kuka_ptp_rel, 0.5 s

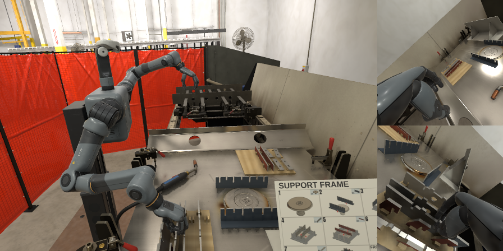R joints -33 18 34 127 41 -70 -11, 304 -530 102, -1 0 -100, 97 -22 -1, 8, tips 17 35 123, 25 60 124, 6 59 125, -13 40 66. L joints 74 100 -45 125 103 -69 28, 515 241 486, 0 -1 -100, -92 39 0, 45, tips 17 -16 123, 26 -78 125, 6 -77 125, -15 -78 121. Torso joints 867. Base. Camera 281 -1129 714, 14 93 -34, 98 -17 -5

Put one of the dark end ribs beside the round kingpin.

R: PTP_REL {A1 -0.25, A2 -0.99, A3 -1.13, A4 -1.41, A5 -0.84, A6 1.94, A7 -1.08}
R: GRIP(10.0)
R: SET_thumb({thumb_x -0.3, thumb_y -1.0, thumb_z 0.8})
L: PTP_REL {A1 0.00, A2 -0.28, A3 -0.08, A4 -0.21, A5 -0.17, A6 -0.09, A7 -0.01}
